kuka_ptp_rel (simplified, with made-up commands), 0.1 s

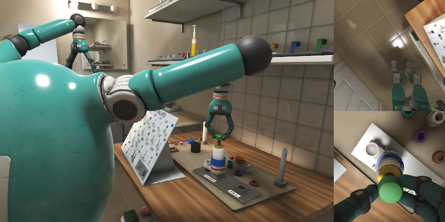R joints 33 112 -33 108 107 -77 111, 337 -501 194, -1 -2 -100, -10 -99 2, 21, tips 0 -20 145, 12 19 146, -12 18 146. L joints 116 56 -67 71 -72 115 -43, 492 193 442, 0 0 -100, 0 -100 0, 126, tips 0 75 145, 12 -74 147, -12 -74 147. Torso joints 482. Base. Camera -503 -444 463, 96 18 -21, 19 -98 1

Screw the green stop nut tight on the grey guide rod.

R: PTP_REL {A1 -0.08, A2 -0.57, A3 0.50, A4 -0.26, A5 -0.47, A6 -0.67, A7 12.00}
R: GRIP(6.7)
L: PTP_REL {A1 0.00, A2 -0.06, A3 -0.02, A4 -0.08, A5 -0.03, A6 0.00, A7 -0.04}
